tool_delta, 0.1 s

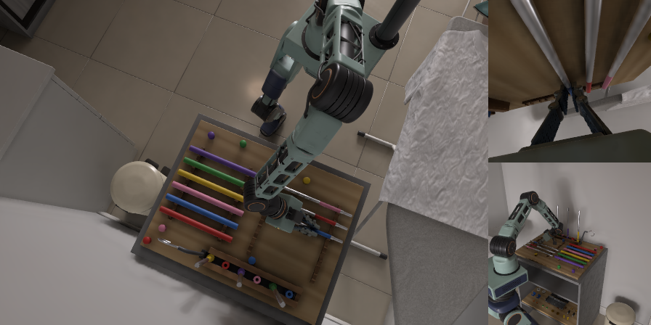R 204 1059 30, 65 71 -28, 40 0 92, 10. Base. Camera 1100, -1 97 22, 100 1 0

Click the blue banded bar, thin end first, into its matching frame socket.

R495501495500500500490 B500500500
